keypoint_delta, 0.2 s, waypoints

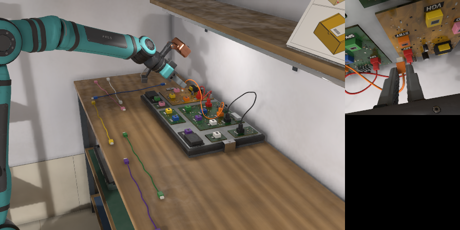R 34 503 1412, 68 69 24, -33 -1 95, 13. Base. Camera 616, 0 41 91, 100 1 0

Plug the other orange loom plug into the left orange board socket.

R512525514500494519507494494 B500500500
